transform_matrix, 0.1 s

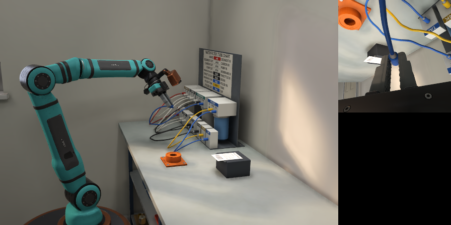R 514 34 243, 44 -45 -78, 71 70 -1, 14. Camera -33 -1621 623, 30 92 -24, 95 -31 0
matrix: -0.547 0.713 0.438 0.514 0.551 0.701 -0.453 0.034 -0.630 -0.007 -0.777 0.243; gripper: 0.014

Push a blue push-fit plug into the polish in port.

matrix: -0.652 0.545 0.528 0.531 0.424 0.839 -0.342 0.060 -0.629 0.001 -0.778 0.244; gripper: 0.000
